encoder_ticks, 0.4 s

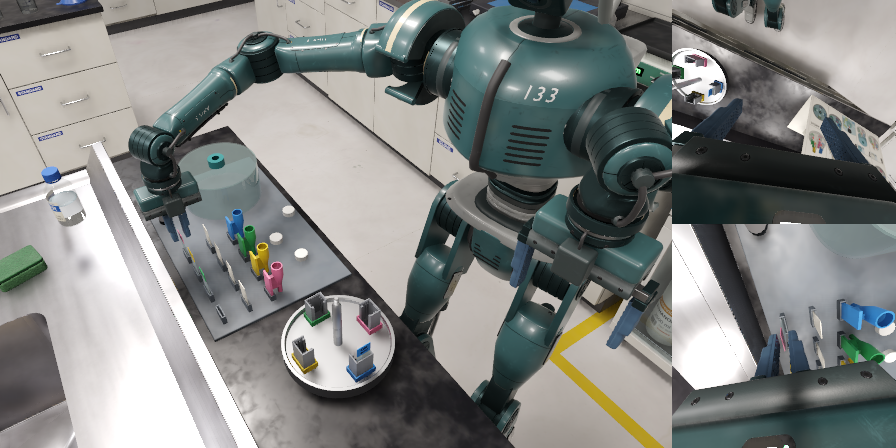R joints 72 62 -81 77 -96 81 116, 497 -435 85, 0 1 -100, -98 20 0, 14. L joints -21 126 41 125 125 -82 51, 334 249 325, 0 0 -100, 0 100 0, 110. Torso joints 463. Base. Camera 771 355 797, -49 -55 -67, -73 68 -3
2870,2756,1121,2926,957,2970,3368,14,1804,3481,2511,3465,3472,1111,2634,110,463,0,0,2048

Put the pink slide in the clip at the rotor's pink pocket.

2867,2754,1120,2924,956,2966,3368,0,1804,3481,2511,3465,3472,1111,2633,110,463,0,0,2048
